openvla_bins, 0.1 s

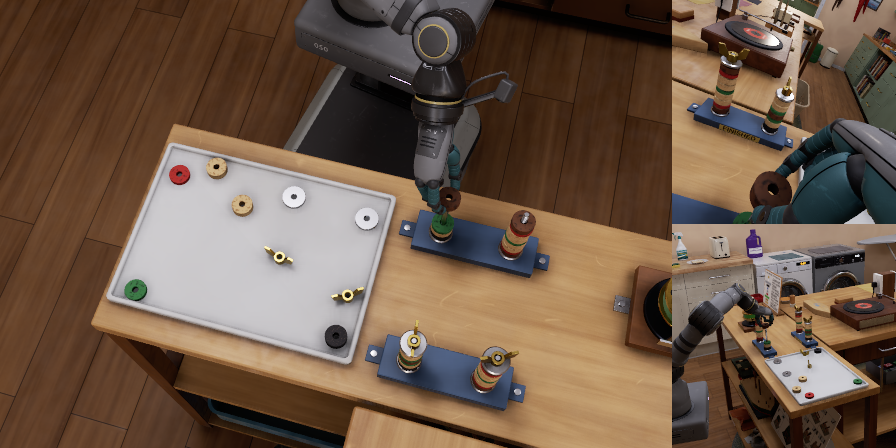R 150 -37 1070, 33 55 77, -51 79 -34, 16, tips 13 19 104, 13 59 105, 6 38 56. Base. Camera 1107, -2 -40 -92

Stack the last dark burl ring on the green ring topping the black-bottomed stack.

129 130 133 128 128 128 5 128 128 128 128 128 128 128 128 128 128 128 128
